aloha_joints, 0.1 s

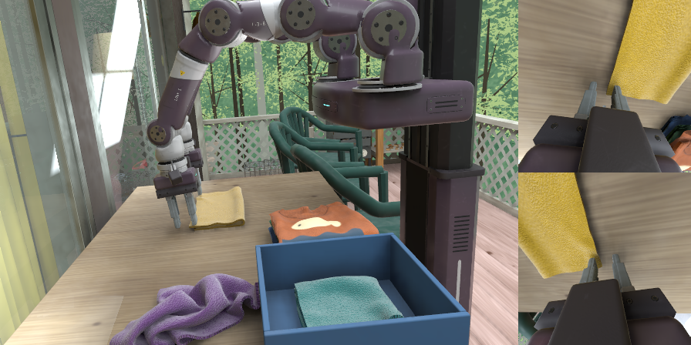R joints 1 70 8 76 0 32 -91, 503 -192 26, -10 1 -100, 100 0 -10, 30. L joints -18 76 1 73 3 36 -75, 501 42 25, -10 0 -100, -100 1 10, 30. Torso joints 796. Base. Camera 368 963 373, -6 -96 -26, -99 8 -8
[-0.308, 1.323, 0.012, 1.268, 0.049, 0.629, -1.310, 0.32, 0.009, 1.215, 0.142, 1.320, 0.009, 0.560, -1.588, 0.31, 0.796, 0.000, 0.000, 0.000]

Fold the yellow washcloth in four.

[-0.307, 1.330, 0.010, 1.253, 0.034, 0.615, -1.298, 0.32, 0.010, 1.217, 0.141, 1.312, 0.013, 0.541, -1.592, 0.31, 0.796, 0.000, 0.000, 0.000]
